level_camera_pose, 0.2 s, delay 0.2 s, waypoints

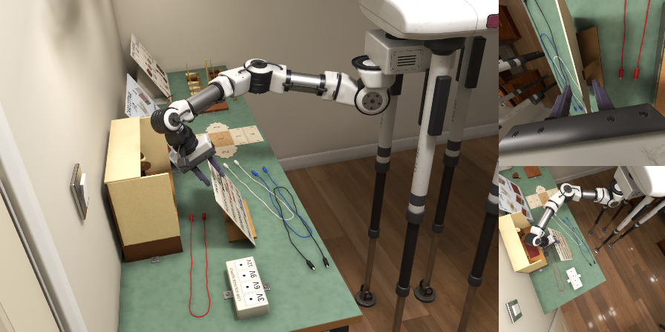R -148 689 1091, 46 88 9, -87 47 -17, 40. Base. Camera 1680, -3 52 86, 100 7 0
R463672523546588509413547483040 B500500500

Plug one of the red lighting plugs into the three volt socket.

R463672523546588509413547484000 B500499500
